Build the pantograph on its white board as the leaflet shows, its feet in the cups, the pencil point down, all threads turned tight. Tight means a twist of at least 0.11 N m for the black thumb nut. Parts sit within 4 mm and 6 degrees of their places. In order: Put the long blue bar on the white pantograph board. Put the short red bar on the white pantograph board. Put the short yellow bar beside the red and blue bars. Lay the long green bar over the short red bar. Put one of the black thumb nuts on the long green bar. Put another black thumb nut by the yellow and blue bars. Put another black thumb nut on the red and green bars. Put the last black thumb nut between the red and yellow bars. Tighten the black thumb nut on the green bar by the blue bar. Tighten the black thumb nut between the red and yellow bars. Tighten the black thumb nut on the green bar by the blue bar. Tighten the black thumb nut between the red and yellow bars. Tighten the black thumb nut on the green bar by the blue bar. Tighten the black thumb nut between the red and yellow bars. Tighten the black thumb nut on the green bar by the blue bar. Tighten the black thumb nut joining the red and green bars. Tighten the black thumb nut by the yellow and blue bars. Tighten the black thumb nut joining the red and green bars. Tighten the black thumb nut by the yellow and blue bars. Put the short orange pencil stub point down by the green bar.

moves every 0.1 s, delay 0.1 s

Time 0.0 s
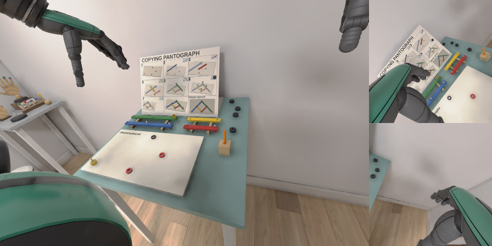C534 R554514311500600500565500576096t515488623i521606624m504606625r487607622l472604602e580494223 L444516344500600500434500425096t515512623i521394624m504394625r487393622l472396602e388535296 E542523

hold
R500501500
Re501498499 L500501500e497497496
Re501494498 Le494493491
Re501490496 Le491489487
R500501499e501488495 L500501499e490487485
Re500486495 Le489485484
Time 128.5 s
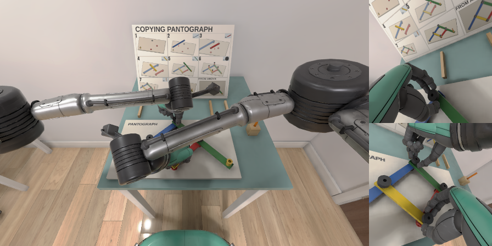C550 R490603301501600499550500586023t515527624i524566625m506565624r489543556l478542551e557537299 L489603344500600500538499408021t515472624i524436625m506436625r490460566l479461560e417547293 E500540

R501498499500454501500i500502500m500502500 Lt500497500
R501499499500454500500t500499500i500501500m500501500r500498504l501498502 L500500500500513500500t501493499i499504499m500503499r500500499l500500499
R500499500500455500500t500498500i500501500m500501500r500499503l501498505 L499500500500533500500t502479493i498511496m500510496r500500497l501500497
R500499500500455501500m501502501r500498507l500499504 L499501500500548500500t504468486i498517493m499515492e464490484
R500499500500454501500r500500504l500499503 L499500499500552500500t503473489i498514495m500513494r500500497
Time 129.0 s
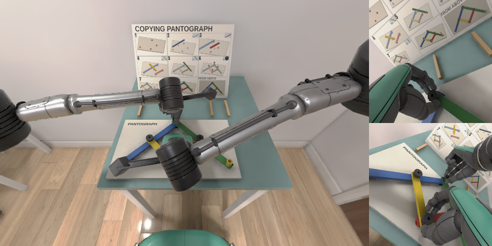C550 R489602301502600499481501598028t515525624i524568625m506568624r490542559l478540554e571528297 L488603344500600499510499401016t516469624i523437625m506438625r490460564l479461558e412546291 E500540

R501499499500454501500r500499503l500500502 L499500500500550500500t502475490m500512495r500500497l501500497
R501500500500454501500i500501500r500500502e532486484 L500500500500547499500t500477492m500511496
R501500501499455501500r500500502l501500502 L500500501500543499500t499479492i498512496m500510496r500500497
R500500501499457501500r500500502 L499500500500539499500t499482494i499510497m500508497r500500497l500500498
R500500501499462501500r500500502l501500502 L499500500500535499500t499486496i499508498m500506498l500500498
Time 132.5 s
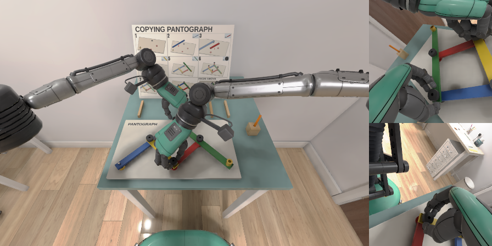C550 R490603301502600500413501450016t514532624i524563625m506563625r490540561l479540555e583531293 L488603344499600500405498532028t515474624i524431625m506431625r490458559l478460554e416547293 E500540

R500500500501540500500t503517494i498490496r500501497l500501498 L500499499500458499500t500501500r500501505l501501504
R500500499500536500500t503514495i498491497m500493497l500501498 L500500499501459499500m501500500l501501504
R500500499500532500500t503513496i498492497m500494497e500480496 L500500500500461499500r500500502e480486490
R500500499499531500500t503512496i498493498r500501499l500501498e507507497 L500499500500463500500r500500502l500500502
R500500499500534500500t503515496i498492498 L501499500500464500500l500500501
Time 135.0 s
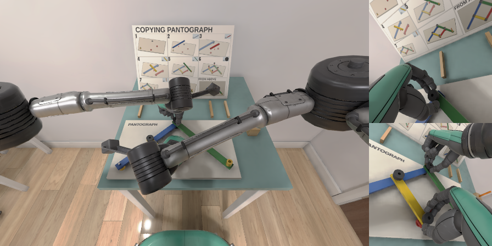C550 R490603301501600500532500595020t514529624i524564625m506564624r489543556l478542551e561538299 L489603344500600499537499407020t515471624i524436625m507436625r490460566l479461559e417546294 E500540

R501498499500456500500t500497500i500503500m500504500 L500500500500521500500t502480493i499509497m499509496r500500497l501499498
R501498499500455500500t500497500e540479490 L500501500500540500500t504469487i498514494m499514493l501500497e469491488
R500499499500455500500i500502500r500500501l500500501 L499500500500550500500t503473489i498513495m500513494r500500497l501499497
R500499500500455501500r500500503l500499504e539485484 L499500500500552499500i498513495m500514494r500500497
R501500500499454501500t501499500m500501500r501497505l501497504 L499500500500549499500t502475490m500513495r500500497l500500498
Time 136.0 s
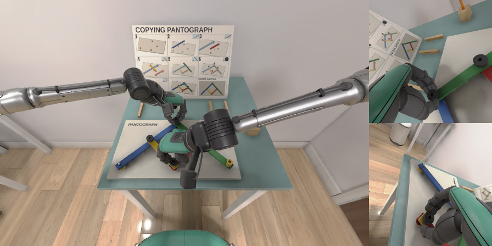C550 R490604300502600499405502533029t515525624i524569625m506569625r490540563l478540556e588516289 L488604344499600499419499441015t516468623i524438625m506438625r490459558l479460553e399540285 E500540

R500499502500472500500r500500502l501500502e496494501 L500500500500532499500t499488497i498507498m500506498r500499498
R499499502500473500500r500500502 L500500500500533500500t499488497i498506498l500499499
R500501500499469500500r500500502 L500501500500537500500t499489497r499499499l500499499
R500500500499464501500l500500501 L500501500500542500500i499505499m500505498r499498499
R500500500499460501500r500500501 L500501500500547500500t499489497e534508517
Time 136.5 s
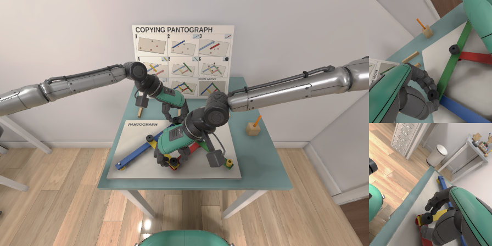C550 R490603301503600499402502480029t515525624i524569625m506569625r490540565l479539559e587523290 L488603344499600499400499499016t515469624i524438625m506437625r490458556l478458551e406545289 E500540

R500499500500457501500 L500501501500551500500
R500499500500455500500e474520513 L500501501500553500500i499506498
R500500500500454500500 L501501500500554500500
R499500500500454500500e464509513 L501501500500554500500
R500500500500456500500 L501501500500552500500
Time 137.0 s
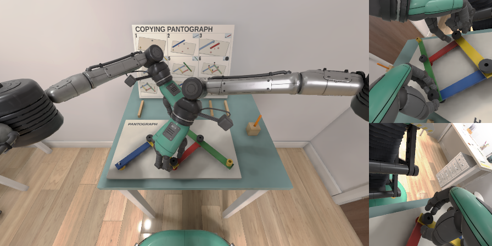C550 R490603300502600499445500417029t515525624i524569625m506569625r490540566l478539559e575533296 L488603344501600500438501578016t515469624i524438625m506437625r490457556l478458551e432545298 E500540

R500500500500469500500 L500500500500537501500
R500500500500486500500
L500500500501504502500
hold
hold
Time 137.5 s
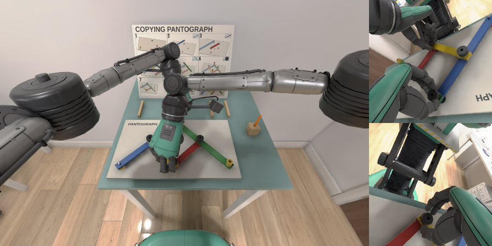C550 R490603301501600499470500405029t515525624i524569625m506569625r490540566l478539559e568535298 L489603344500600500466500594016t515469624i524437625m506437625r490457556l478458551e444544299 E500540

R501501500i500499500m500498500 L500500500500500500500t499491497i499505498
Rt500504500i500496500m500495500 Lt500496499i499502499m500502499
Rm500495500 Lt500501500i500499500m500499500
R500500500i500495500m500495500 L500500500500498500500t500501500
Rt500503500i500496500 L500500500500484500500t500502500i500498500m500498500e480499500
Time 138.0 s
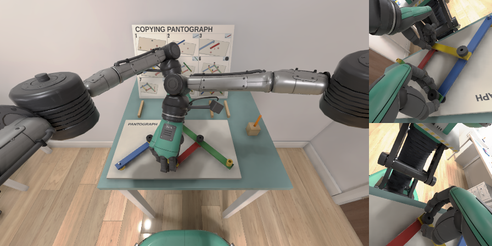C550 R490603301501600500470500405022t515528624i524566625m506565625r490540566l478539559e569535298 L489603344500600500466500594019t515470624i524436625m506436625r490457556l478458551e444544299 E500540

R500500500500503501500t500503500m500499499e504497499 L499499500501468501500t500502500i500498500m500498500
R500500500501520500500t500499500i499500500m500499499e517495496 L499498500501459501500t500504500i500496500m500496500
R500501500501540500500t501512497i499494498m500492497r500500499l501500499 L499498500500457500500
R501501500500551500500t503523492i498488496m499487495r500500497l501500497e542491486 L500499499500457499500
R501500500500553501500t503525491i498488496m499487495 L500500499500457499500m500498500r500501502l500500503
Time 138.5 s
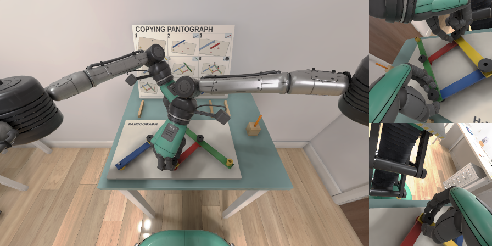C550 R490604300502600500431501428016t515531624i524562625m506563625r490540565l479539558e579532295 L488603344499600500416499554027t515474624i524432625m506432625r490457556l478458551e421545295 E500540

R501500500500550501500t503525490i498488496m499486494r500500497e529478486 L500499499500457499500t500501500m500499500r500502506l501502505
R500500500500545501500m500485493r500500497l500500498 L500499499500457499500r500502504l501503505
R500500500500540500500t502522492m500486494l500500498 L500499499501458499500i499499500r500502506l501502505e467491485
R500500500500535500500t502519494i498490497m500487495r500500497l500501498 L500500500501460500500r500501505l500500503
R501500500500531500500t502517494i499491497m499489496r500500497l501501498e496468496 L500500500500463499500l500500502
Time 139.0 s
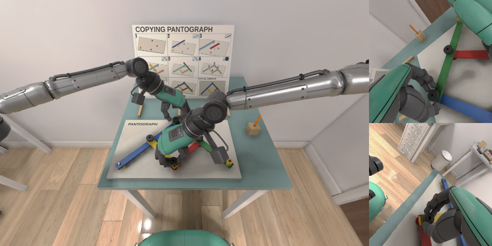C550 R490604301502600500400502495015t515532623i524562625m506563625r490540561l479540555e587518290 L488603344499600500401499483029t515475624i524431625m506431625r490460563l478461558e403542288 E500540

R501500499500529500500t501514495i499493497m499491496l500501498 L500500499500466499500l500500502
R501501499499530500500t501510497i499495498m500492497r500501497l500501498 L500500499500467500500r500500501
R500501499500534500500t500505499i499497499m500494498l500501498 L501500500500466500500r500500501
R500500500500540500500t501508498i499497499m500493498 L501500500500463500500
R500500501501545500500t501513496i499495499m500492497r500501499 L501499500500461500500l501500500
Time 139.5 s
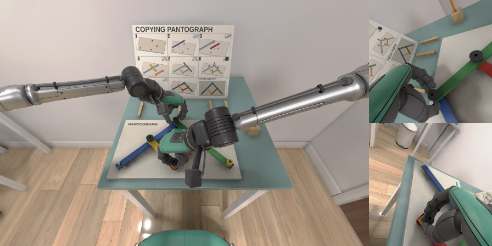C550 R490604300502600499414502550017t515530624i524562625m506563625r490541557l478541551e588520289 L488603344499600500428499430029t515475624i523430625m506431625r490460566l478461559e399538285 E500540

R500500501501549500500t502517495i499493499m500491497e483527512 L501499500500459500500e510501507
R499500501501552500500t501518494i499492498m499490496r499502499 L501500500500457500500
R500500501500554500500m499490496e459520518 L501500501500457500500
R500500501500554500500t501516494i499493497 L501500500500457500500
R500500501500552500500t501514496i499495498m500491497e453520513 L500500501500457501500e531506515
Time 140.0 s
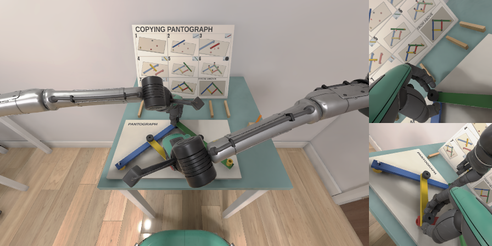C550 R490603301500600499486501599016t515531624i524561625m506562625r490543556l478542551e574532297 L489603344500600499493499400029t515475624i523430625m506431625r490460566l479461559e407541290 E500540

R500500500500549499500t501514496m500492497 L500500500500457501500
R500500500500535499500 L501499500500467501500
R500500499500517499500 L501500499500483501500
Rt501512497i499497499m500494498
Rt501509497i499499499m500495498
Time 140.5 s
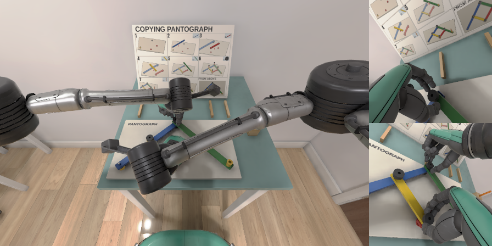C550 R490603301501600500535500594016t515530624i524561625m506563625r490543556l478542551e561539299 L489603344500600500537500407029t515475624i523430625m506431625r490460566l479461559e417543294 E500540

hold
hold
Rt501506499i500498500m500496499 L499499500499500500500t500498500i500503500m500503500
Rt500502500i500499500m500499500 L499499499499500499500t500496500i500504500m500505500
Rt500499500i500501500m500501500 Li500504500
R501500500500498500500t500499500m500501500 Lt500497500i500505500m500504500
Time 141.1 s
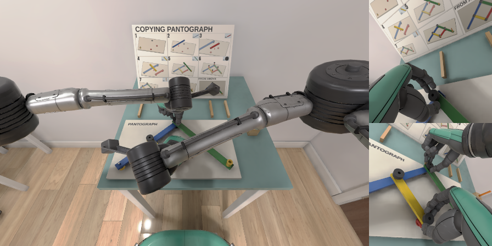C550 R490603301501600500534500594018t515529624i524562625m507563625r490543556l478542551e561539299 L488603343500600499537499407024t515473624i523433625m506434625r490460566l479461559e417543294 E500540

R501499500500483500500t500498500i500502500m500502500 Lt500497500
R501498500500466501500t500498500i500503500m500503500e528481496 L500500500500503500500i500501500
R501498500500457501500t500497500i500503500m500504500 L500500500500521500500t501487496i499506498m500506497r500500498l500500498e484494494
R501498499500455500500t500497500 L500501500500540500500t502477492i499511496m500510495r500500497
R500499499500455500500t500498500i500502500m500503500r500498502l500499502e541483487 L499500500500551500500l501500497
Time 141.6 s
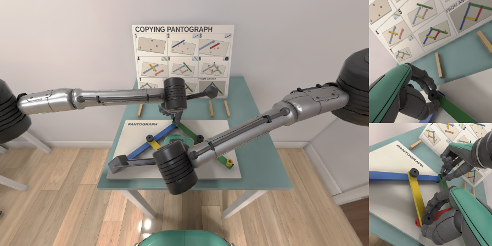C550 R490603301501600500482501598026t515526624i523566625m507568625r490543556l478542551e574532296 L488603344500600498511498401016t516469624i524437625m506438624r490460564l479461558e410542292 E500540

R500500500500455500500i500502501r501497504l500499503 L499500499500552499500t502478492i498511496m499510496r500500497e467491483
R500500500500455501500i500502501r500498506l501497504 L499500500500549499500t502477491i498512496m499511496r500500497l501499498
R501499500500455501500i500502501l501499505e527482485 L500500500500545499500l500500498
R501499500499456501500i500501500l500500503 L500500500501540499500t501479492i498511496m500510496r500500497l500500498
R500499500499458501500r500500502l500500503 L499500500500536499500t501480493m500509496l500500498
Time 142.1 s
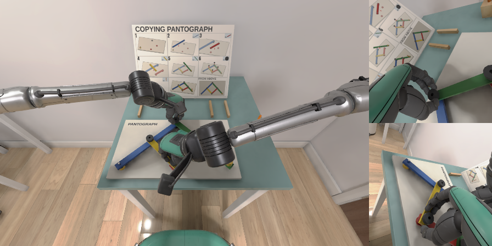C550 R490603300502600500418502557029t515525624i523569626m507570625r490540562l479540557e589522290 L488603343499600499434499424015t516468623i524437625m505439624r490460560l479460555e399538286 E500540

R499499500500463501500r500500502e494471497 L499500501500533499500t501482493i498510496m500508496r500499497l500499498
R500499501500468501500l501499502 L500500501500531499500t500484494i499509497m500507497l500499498
R500499502500472501500r500500502e493491501 L500500500500531499500t500485495r500499498l500499498
R500499503500474500500r500500502 L500500499500532500500i498508498r500499498
R501500501500471500500l500500501 L500500500500536500500t500489496i498506498m501505498l500499499
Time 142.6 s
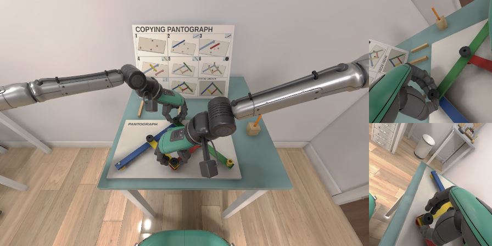C550 R490603300502600500400502508030t515525624i524569625m507570625r490540565l479539559e587513289 L488603344500600499406500465015t516468623i524437625m505438624r490459557l478459552e401539286 E500540

R501500500500465500500 L500500500500541500500r500499499l500499499
R500500499500460501500 L500500500500546499500t500488496i499508498r499498499e532510516
R499500499500457501500 L500500500500550499500t500484495i499510497m500508497
R499500500500455500500 L500500500501553500500t501477492i498513496m500511495
R500500500500455500500e468514514 L500500500501554500500t501479492i498511496
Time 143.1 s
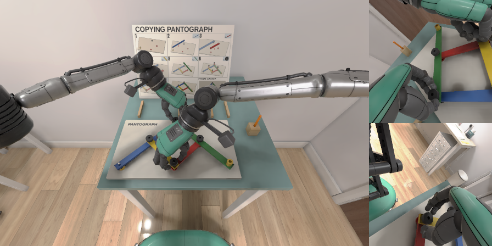C550 R490603300501600500416501446030t515525624i524569625m507570625r490540566l479539560e586529292 L488603344500600499408500540016t516468623i524436625m506438624r490457556l478458551e413545292 E500540

R500499500500455500500 L500500500500554500500t501478492i498512496
R500499500500455500500 L500500500500553500500t501478491e565491510
R499500500500467500500 L500500500500538501500t501478492
L500500500501518501500t501479492
R500500499501496499500 L499500500
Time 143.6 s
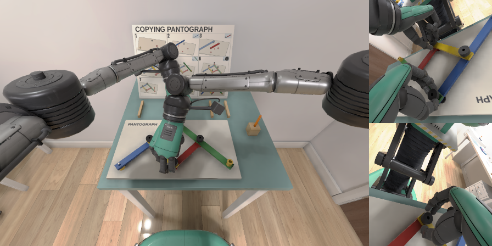C550 R490603301500600499469499405030t515525624i524569625m507570625r490540566l479539560e569534297 L488603344501600499465501594015t515468623i524437625m506438624r489457556l478458551e442543299 E500540

Lt500484495i499509497m499508497
Lt500488496i499507498m499506498
Lt500489497i499506498
Rt500503501i500496500m500496500 Lt500493498i499504499m500504499
R501500501t500504501i500495500m500495500 Lt500498500i500501500m501501500
Ri500495500m500495500 L500500500500501500500t500501500i500499500m501499500
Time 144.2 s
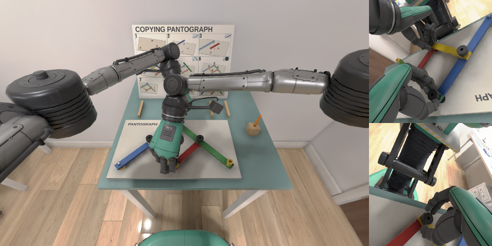C550 R490603300501600500470500405029t515525624i524568625m507569625r490540566l479539560e568534298 L488603344500600500466500594016t515468623i524436625m506438625r489457556l478458551e443543299 E500540

Rt500503500i500498500m500498500 Li500499500m500499500
Rt501511497i499495499m499495498r500500499l500500499 L500500500500495500500t500501500i500498500m500498500
Rt502522493i499490497m499490496r500500497l501500497 L499499500500480501500t500502500i500498500m500497500
R500500500500506501500t502521493 L499498500501465501500t500503500i500497500m500496500
R500500500500525500500t502520493i499489497m500489496r500500497e522496494 L499498500501458500500e447503493
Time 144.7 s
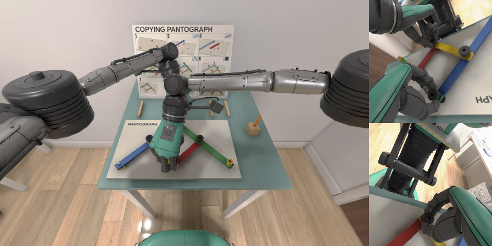C550 R490603301501600500470500405017t515532624i523563625m506564625r490540565l479539559e568534298 L488603344500600500457500590021t515471624i524434625m506435625r489457556l478458551e440543299 E500540

R500500499500543500500t501518494r500500497l501501497 L499499499500457499500t500502500r500502502l500501502
R501500499500552500500t502517494i498491497e541488486 L500499498500457499500t500502500m500499500r500501504l500501503
R501500499500552501500t502515495i498492497m499491497r500500497 L500499499500457499500m500499500r501503505l501502506
R500500500500549501500t502513496i499494498m499492497r500501497l500500498e529478486 L500499500500457499500t500502500r500501506l501501503e459495484
R500500500500545501500t502511497i499495499m499493498l500500498 L499499500500457499500i500499500r500500504l501502504
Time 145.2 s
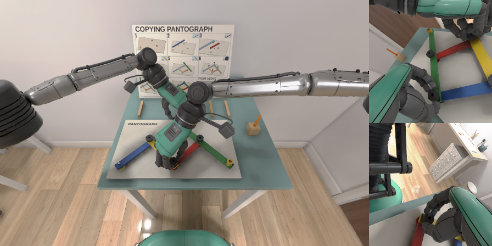C550 R490603300501600500413501451016t515532624i524562625m506564625r490540560l479540555e586528291 L488603344499600500405499530028t515474624i524432625m506432625r490460560l478460555e411544292 E500540

R500500500500539500500r500501497l500500498 L500499499500458500500r500500504l501501503
R500501500500534500500t501510497l500501498 L500500499500460500500m500499500r500500502
R500501499500531500500t501509497r500501498e497477497 L501499500501464499500r500500502l500500502
R501501499499530500500t501507498i499495498m500494498e506504497 L500500500500466499500
R501501500499532500500i499496499m500495498r500501499l500501499 L501500499500466500500r500500501l500500501
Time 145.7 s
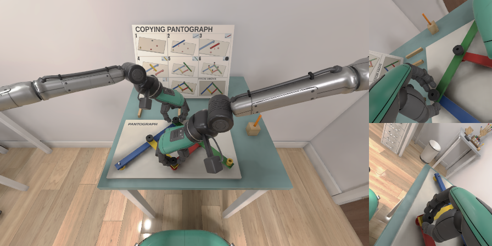C550 R490604300501600500401501513017t515531624i523562625m506564625r490541557l479541552e589517289 L488603344500600500407500463030t515475624i524431625m506431625r490460565l479461559e400539286 E500540

R501501501500536500500t501509498r499501499 L501500499500465500500e497488499
R501501501501541500500t502511497i499496499m500494498 L501499500500463500500
R500501501501546500500t501512497i499494498r500501500 L500499500500461500500
R500501501500551500500t501511497r500501500 L501500500500459500500
R500501501500553500500e464523518 L501500501500457500500e517505510
